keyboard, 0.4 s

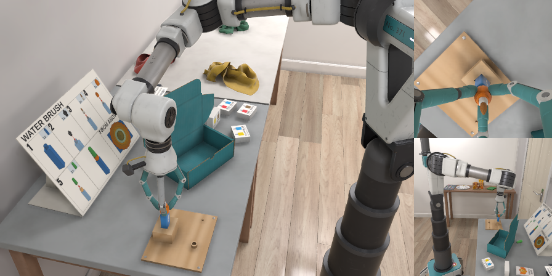R -111 789 751, 0 100 0, -6 0 100, 16, tips 0 -15 198, 13 7 198, -12 7 198. Base. Camera 893, 0 60 80, 100 0 0

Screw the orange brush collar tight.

> x16 thumb -1 -20 9 index 30 9 17 middle -19 21 14
